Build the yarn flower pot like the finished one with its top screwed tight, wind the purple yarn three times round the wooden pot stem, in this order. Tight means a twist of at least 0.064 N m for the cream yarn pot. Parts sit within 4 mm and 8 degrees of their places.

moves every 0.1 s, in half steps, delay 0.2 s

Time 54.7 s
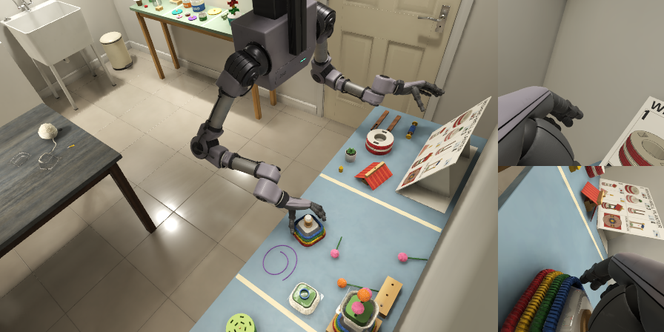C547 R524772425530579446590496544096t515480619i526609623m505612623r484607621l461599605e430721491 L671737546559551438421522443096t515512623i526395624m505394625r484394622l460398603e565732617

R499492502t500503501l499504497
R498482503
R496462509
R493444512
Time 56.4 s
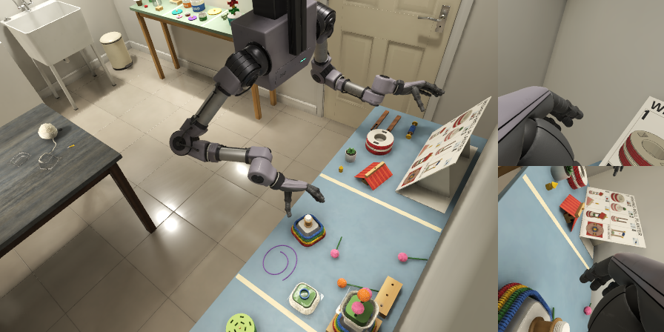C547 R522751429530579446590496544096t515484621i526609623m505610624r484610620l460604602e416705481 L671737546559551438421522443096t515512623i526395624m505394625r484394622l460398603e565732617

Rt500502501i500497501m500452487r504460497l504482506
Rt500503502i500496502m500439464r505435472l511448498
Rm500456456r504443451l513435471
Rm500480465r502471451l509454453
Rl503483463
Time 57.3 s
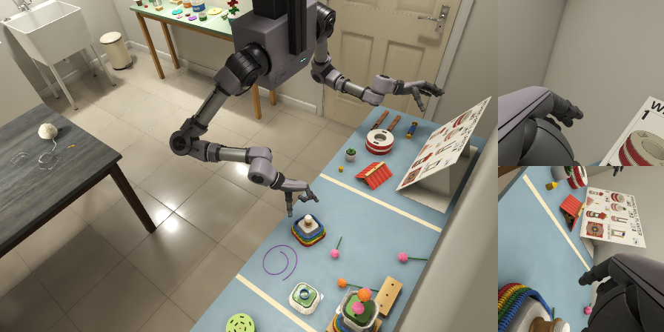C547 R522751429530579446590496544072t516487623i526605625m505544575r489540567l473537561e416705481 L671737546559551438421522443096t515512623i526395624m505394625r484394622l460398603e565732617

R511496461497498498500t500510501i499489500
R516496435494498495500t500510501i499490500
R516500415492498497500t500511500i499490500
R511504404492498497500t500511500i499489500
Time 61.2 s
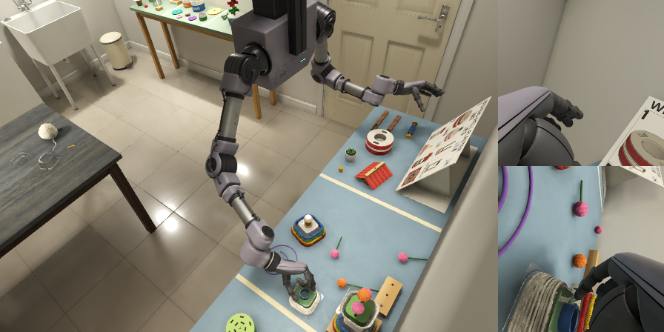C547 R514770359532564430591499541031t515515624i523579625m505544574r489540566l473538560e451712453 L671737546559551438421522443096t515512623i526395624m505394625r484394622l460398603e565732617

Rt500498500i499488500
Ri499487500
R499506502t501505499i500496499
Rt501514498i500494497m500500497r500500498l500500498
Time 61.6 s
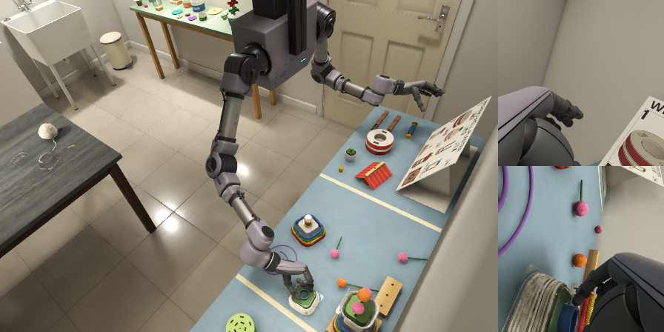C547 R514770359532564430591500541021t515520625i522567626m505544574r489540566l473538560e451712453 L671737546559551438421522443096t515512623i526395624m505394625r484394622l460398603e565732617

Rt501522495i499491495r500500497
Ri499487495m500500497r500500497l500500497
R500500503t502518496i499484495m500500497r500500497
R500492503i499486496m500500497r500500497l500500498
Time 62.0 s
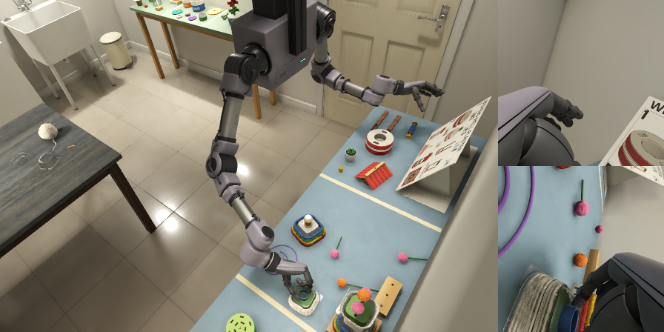C547 R514771359532564430591500541017t514523624i522565625m505544572r489540564l473538558e451712453 L671737546559551438421522443096t515512623i526395624m505394625r484394622l460398603e565732617

R499472502i499485495m500500497r500500497l500500498
R498452499t504514497i499486496m500500497r500500497l500500498
R498436499t503508499i499491498m500500497r500501497l500500498
R500432500t503507499i499493498m500500497l500501498
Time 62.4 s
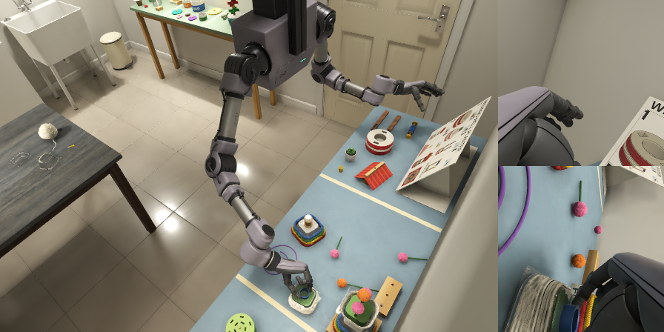C547 R514767359531564430591500541016t513524624i522566625m505544568r489540560l473538556e448710453 L671737546559551438421522443096t515512623i526395624m505394625r484394622l460398603e565732617

R502444501m500500497r500501498l500501498
R500464500m500501498r500501499l500501498
R502482501r500501499
hold
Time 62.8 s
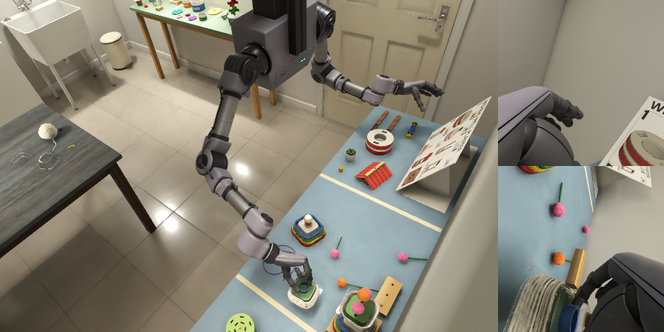C547 R514755359531564430591501541017t515523624i522566625m505544564r488541557l473538553e442706452 L671737546559551438421522443096t515512623i526395624m505394625r484394622l460398603e565732617

Rl500501499
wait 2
Lt500503499i501495498m500498499
Lt500512495i501491495m500490495r499495497l500498499
Lt500519490i503478485m500482489r499490494l499494496
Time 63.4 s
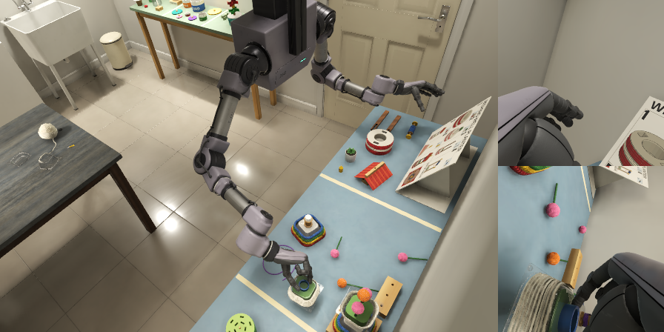C547 R514754359531564430591500541018t515523624i522566625m505545564r488542557l472540551e441706452 L671737546559551438421522443096t515512623i526394624m505394625r484394622l460398603e565732617

Lt500522485i503478483m500482486r498481487l497486489
Li502483484m500483486r498481486l495480482
Ll496484484
Lm500493494r499493494
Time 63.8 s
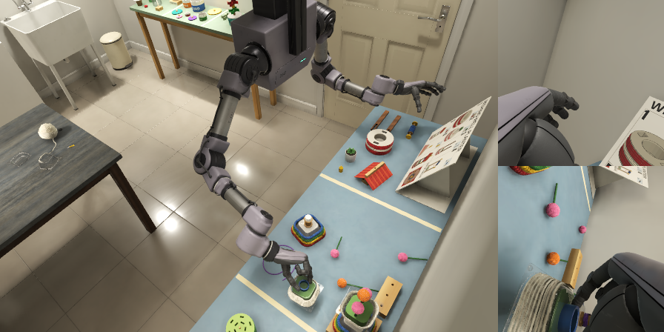C547 R514754359531564430591500541018t515523624i522566625m505545564r488542557l472540551e441706452 L671737546559551438421522443096t515533611i528373610m505376613r482380613l458390598e565732617

Lr499495495
L501498498t500499500i500501501m500503502r500503502l501503503
R508496503506500499500 L500492490500504500500t500496503i499505505m500507506r501505505l501505505
R517492507511502498500 L499480477502508501500t500495504i499508508m500510509r501505505
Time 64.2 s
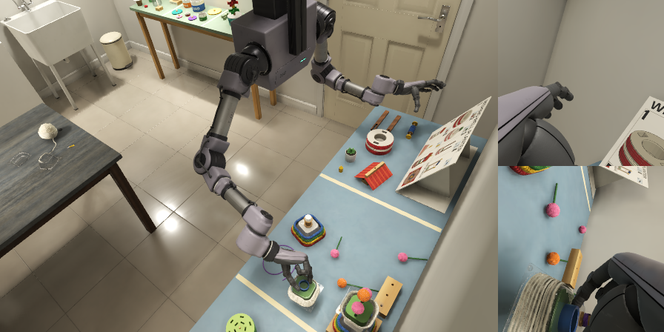C547 R514754359531564430591500541018t515523624i522566625m505545564r488542557l472540551e441706452 L671737546559551438421522443096t515537607i529368604m505367605r481368603l456379587e565732617

R533482517521504498500 L500460456502516504500t500495504i499509509m500504505r501505504
R545476526531504498500 L499444437504524505500t500496504i499505504m500505504r501505504
R555472530537506497500 L499434424504530505500t500497504i500504503
R559470534540506497500 L496428418505532506500t500497503
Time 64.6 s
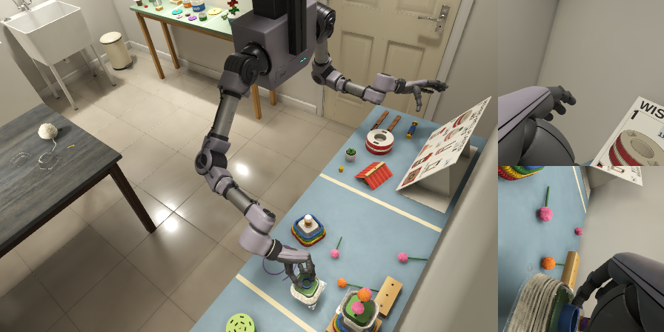C547 R518752362531571437592495539018t515523624i522566625m505545564r488542557l472540551e445707451 L671732539553552434416521450096t515532611i528376613m505375614r482375609l458387595e567734611

R559468534541508498500 L495428416505534506500t500496501i500504502m500502501
R560466537541508498500 L492428417505536506500t500501499i500501500m500500501l499497497
R561468538540508500500 L491430418506536505500t500500501
R560468540540508500500 L491430418506536505500i500498499
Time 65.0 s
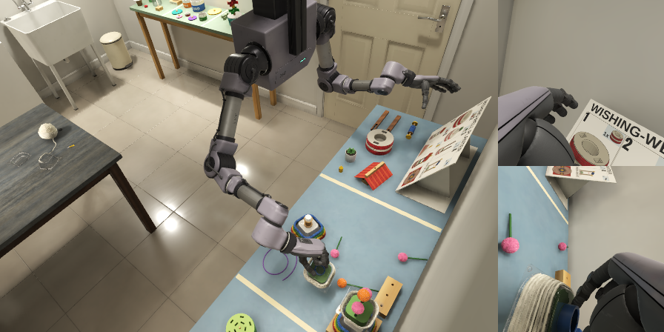C547 R531746370530585458593483532018t515523624i522566625m505545564r488542557l472540551e454709449 L669717522534557425406519471096t515528614i528380615m505378615r482378612l458387595e575735595

R562466541540508500500 L489430417506538505500
R563464542539510501500 L486428418506538505500
R563466542539510501500 L485432422508538503500
R562464544539510501500 L484432424509538504500
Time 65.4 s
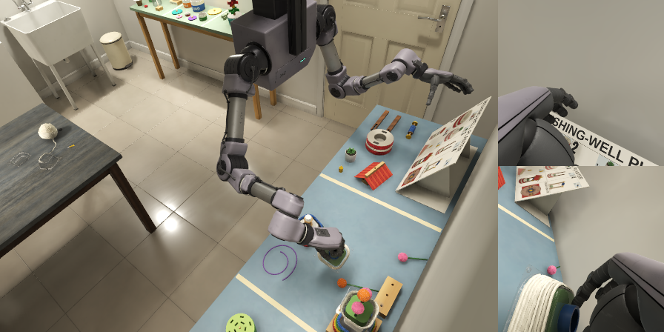C547 R543739379529594481595475520018t515523624i522566625m505545564r488542557l472540551e466711447 L666703505512561421401516497096t515528616i528379614m505378616r482378612l458386594e587731578

R562464544539510501500 L483434425508538506500
R562464544540510503500 L481434429506536505500m500500499
R564464548540510503500t502508499 L478432429508538503500
R566462546539510504500 L478430429508538503500
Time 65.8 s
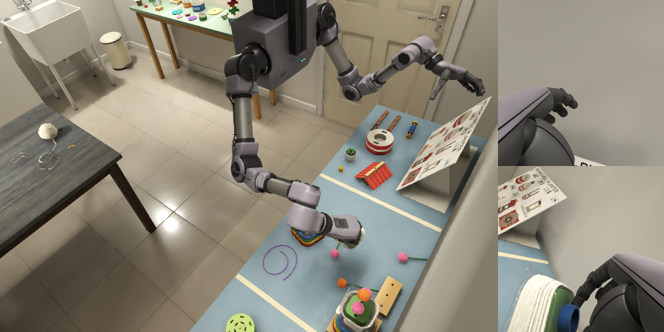C547 R556732388527596505596472506018t515523624i522566625m505545564r488542557l472540551e478712447 L661690489490565425404513524096t515529615i528379614m505378616r482378612l458386594e598722561

R564462545539510504500t502509498 L477432431508538503500
R564464545539510504500t502508498i499494498 L477434433508536506500
R564464548539510504500 L475434437506534505500
R567462547539510504500 L476438442508532503500
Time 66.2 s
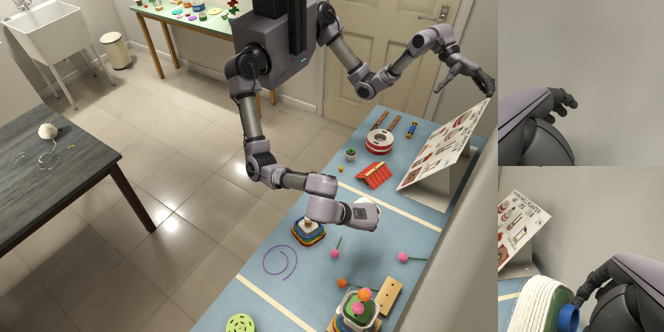C547 R569724399526592530596475491018t515523624i522566625m505545564r488542557l472540551e491711448 L655676475469569434413509549096t515529615i528379614m505378615r482378612l457386594e606708545

R564462548538508506500t502509499i499492499 L483456460506524502500
R566462549540508507500t502508499i499493499 L487470473503516502500
R564462548540510507500 L496488489
R565462550540510507500i499491497 L497496498500502500500
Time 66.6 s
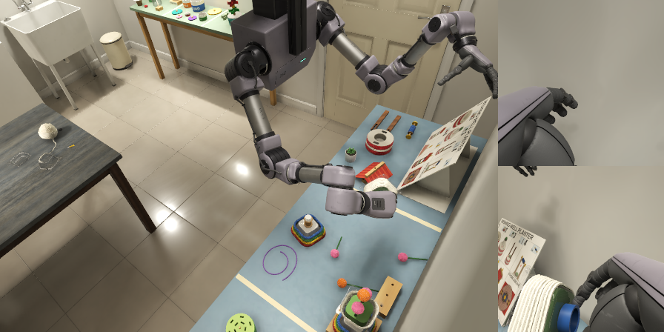C547 R583716409526581553596483479017t515523624i522567625m505545564r488542557l472540551e504709449 L650665465455571445425504566096t515529615i528379614m505378615r482378612l457386594e610695536

R563462549537510507500
R568460550540510507500i499493498m500500499
R566460549540510507500t501509498i499492498
R563460549537508507500
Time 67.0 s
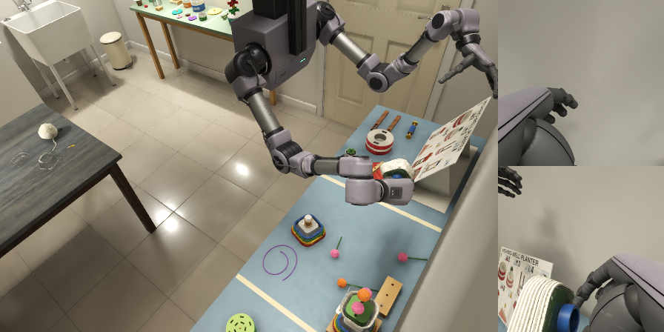C547 R597708420527565572595495469018t515523624i522566625m505545564r488542557l472540551e515706453 L649664465454571446426503568096t515529615i528379614m505378615r482378612l457386594e610694536

R565460550537508507500t501508498i499493498
R566460552538510509500
R565462550538510509500t502509499i499492498
R564460552538510509500t502508499i499493498
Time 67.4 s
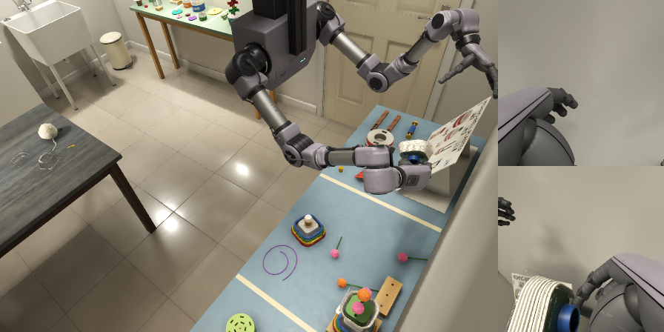C547 R610699430529544585593509464017t515523624i522566625m505545563r488542557l472540551e524703457 L649664465454571446426503568096t515529615i528379614m505378615r482378612l457386594e610695536

R564460552538508509500
R564460552538508509500
R562460551538508509500m500500501
R557464547534508508500i499492498
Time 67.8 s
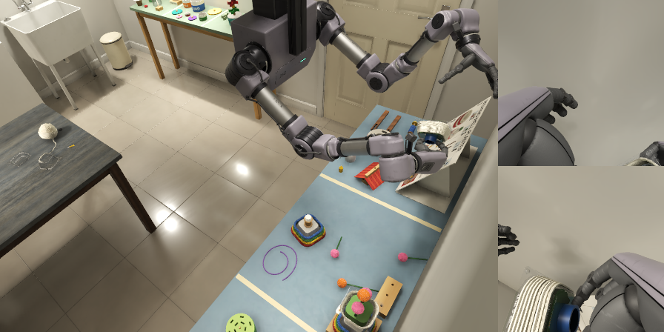C547 R624689441532521592590525463017t515523624i522566625m505545563r488542557l472540551e533700463 L649664465454571446426503568096t515529615i528379614m505378615r482378612l457386594e610695536

R544472538525506506500i499493498
R529482524516504505500
R512490511
hold
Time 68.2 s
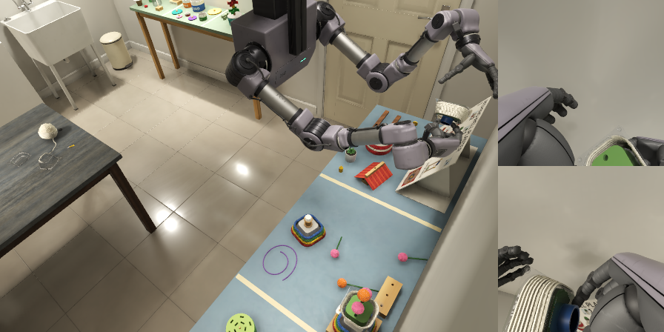C547 R635682450536503593587537466017t515523624i522566625m505545564r488542557l472540551e538697468 L649664465454571446426503568096t515529615i528379614m505378615r482378612l457386594e610695536

R500500500
hold
hold
L498506496499500502500
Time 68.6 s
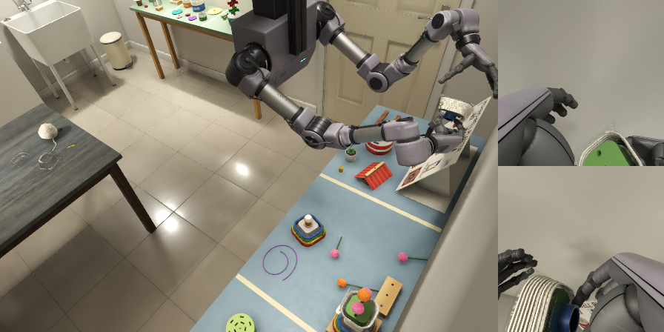C547 R636681451536501593586538466017t515523624i522566625m505545564r488542557l472540551e539697468 L649664465454571446426503568096t515529615i528379614m505378615r482378612l457386594e610695536

R500500500502500501500 L493514492495500504500
L487526488492500507500
L482536484491500508500
L480538480491500508500
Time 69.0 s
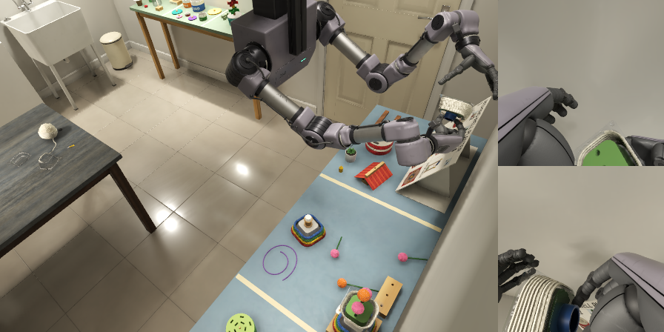C547 R636681451536501593586539467017t515523624i522566625m505545564r488542557l472540551e539697468 L648666464453569445426504568096t515529615i528379614m505378615r482378612l457386594e608697537

L478534479494500505500
L480526480
L481522481
L488516486
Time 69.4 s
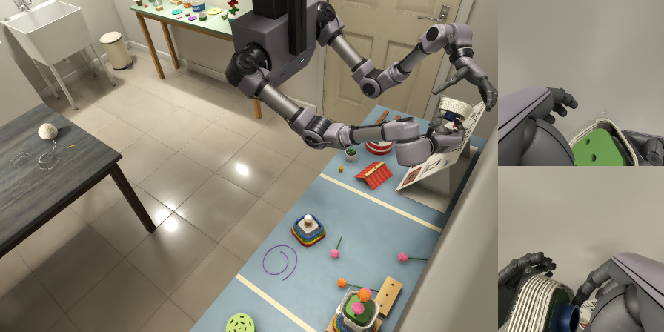C547 R636681451536501593586539467017t515523624i522566625m505545564r488542557l472540551e539697468 L644673460450564442426504567096t515529615i528379614m505378615r482378612l457386594e602703536

L493510492
L496504495
hold
L500500500
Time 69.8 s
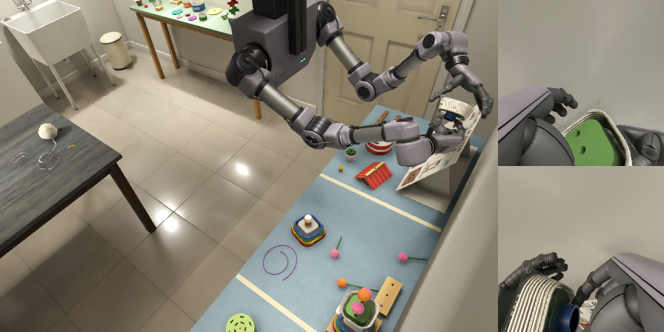C547 R636681451536501593586539467017t515523624i522566625m505545564r488542557l472540551e539697468 L642676457450564442426504567096t515529615i528379614m505378615r482378612l457386594e600704535

hold
Lt500498501i500502501m500501501r500502502l500502502
Lt500494502i499505504m500505504r501506504l501505504
Lt500490504i499508506m500508506r501509506l502508506
Lt500489505i499510507m500511507r501511506l502509507
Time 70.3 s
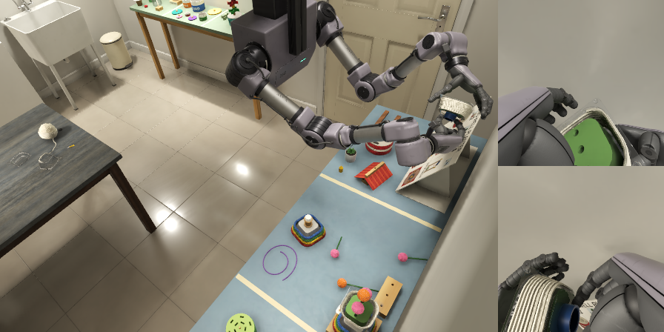C547 R636681451536501593586539467017t515523624i522566625m505545564r488542557l472540551e539697468 L642676457450564442426504567096t515528616i528380615m505378616r482379613l458387595e600704535

Lt500489506i499511507m500511507r501511506l502509506
Li499511506m500511505r501511504l502509505
Lt500504498i499511503m500511502r501511502l502509505
Rt501509498i499491498m500500499 Lt500511494i500501500m500512500r501510500
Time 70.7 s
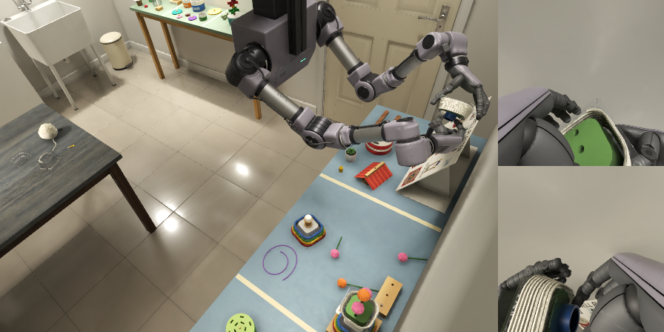C547 R636681451536501593586539466017t515523624i522567625m505545564r488542557l472540551e539697468 L642676457450564442426504567096t515516621i526391623m505391624r484392621l460398603e600704535

Rt501511498i499490498r500501499 Lt500510495m500511500r501510500
Rt503514497i499489497l500501500 Lm500511500r501510500l501504502
Rt504516496i499487496 Lm500511500r501511500l501506502
Rt504517496i499486495 Lm500511500r501511500l502508502
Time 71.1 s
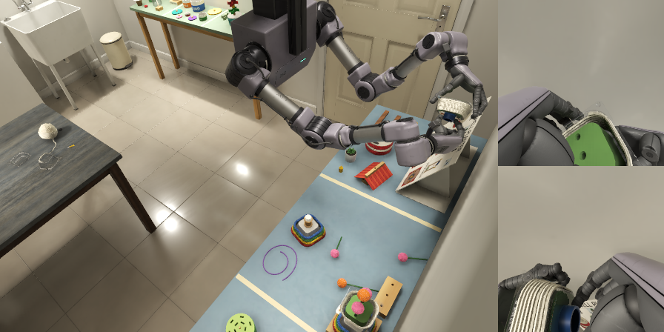C547 R635682451536501593586539467017t513523624i522565625m505545563r488543556l472540551e539697468 L642675457450564441426504567096t515525617i526396625m505405625r485406622l462405607e600704535

Rt504518496i499485495 Lt500501499i500499499m500507500r500505500l502508502
Lt500495502i500504501m500499500r500495500l500498500
Lt500489505i500506502m500500499
Lt500485507i500507502m500502500
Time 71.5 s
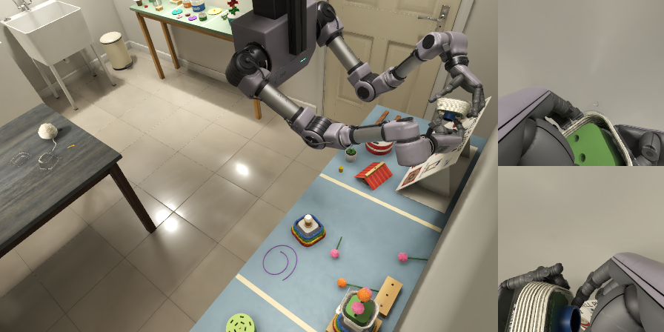C547 R635681451536501593586539467016t513523624i522565625m505545563r488543556l472541551e539697468 L642676457450564441426504567096t515528615i526398625m505413625r486416622l464414609e600704535

hold
R500500500 Lt500491504i500505501m500504500r500501500
Rt506514497i499488496l500500499 Lt501483504i499513500m500512499r500503500l500502501
Rt505509498i499493498 Lm500513499l501505501
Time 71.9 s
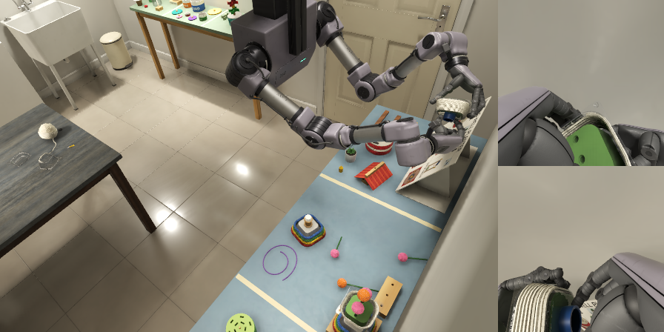C547 R635681451536501593586539467016t513524624i522565625m505545563r488543556l472541551e539697468 L642675457450564442426503567096t515521620i525402627m505412625r485409622l463409608e600704535

Rt505507499i499494499 Lr500503500l502508501
Rt504508499i499490498 Lt499488502i500505500m500516498r500503500l501506500
Rt504509498i499488496
Rt503507499i499490497 Lt496489502i500506501r500503500l499499499
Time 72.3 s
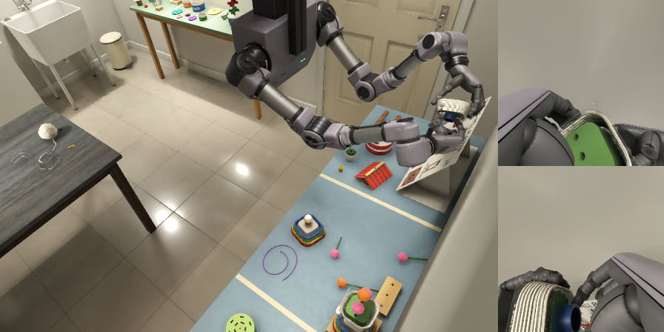C547 R635681450536501593586539467016t514525624i522567626m505545563r488543556l472540550e539697468 L642676457449564442426503568091t517516621i525409626m505411626r486412621l464416610e600704535

Rt501502499i500497499 Li500507501m500515499l499499499
Rt500499500i500501500
Li500506501m500516498l499501500
Rt500499500i500501500
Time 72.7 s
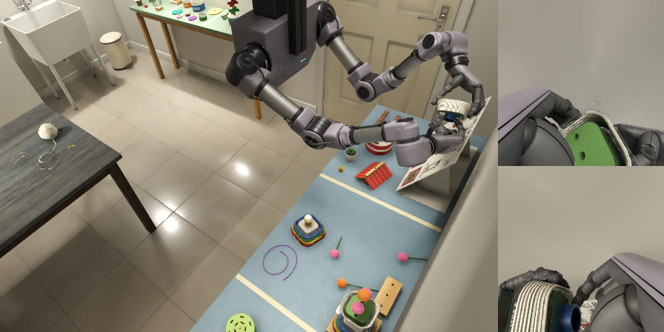C547 R635681450536501593586539467017t514524624i522568625m505545563r488543556l472540550e539697468 L642676457449564442426503568091t516516621i525409626m505411626r486413621l464415609e600704535

Rt500499500i500501500 Lt497490501i500506500l499500500
Rt500497500i500503500 Li500507500m500515498l499500500
Rt500493500i501508500m500499503r500499503l500499503 Li501506500l498500500
Rt500491500i501511500m500499507r500498506l501498505 Li501505501m500516498l498501500
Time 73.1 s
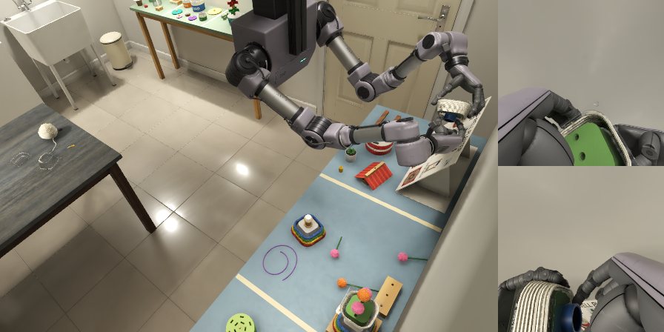C547 R635681451536501593586539467020t514523624i523570626m505545563r488543556l472540550e539697468 L642676457450564442426503567090t515516621i524410626m505411626r486413621l464415609e600704535

Rt501494500i501508500m500498507r500497507l501498506 Lt498491502i501504501l498501500
Ri500502500m500500506r500498506l500498505 Li501505501l498501500
Rm500500505r500499504l500499504 Li501506501l498501500
R500500497r500500503 Li501506501l497500500
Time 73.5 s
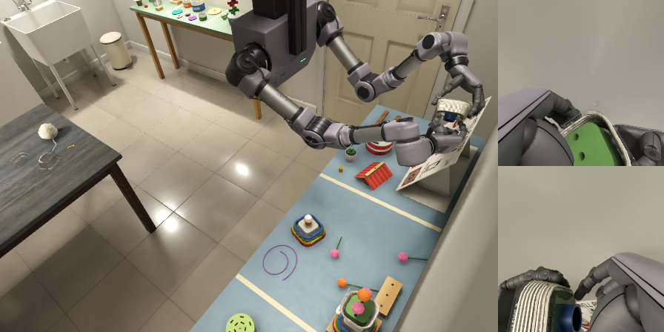C547 R635681451536501593586539467031t515515624i523580626m505543570r489540563l473538557e539697468 L642676457450564442426504567091t515516621i525409626m505412626r486413621l464415609e600704535

R497500490t500499501 Li501506500l497500500
R493498480l500500501 Li501506500l497500500
R486500465 Lt499490502i501505500l497501500
R483500453 Li501504501m500515498l497501500
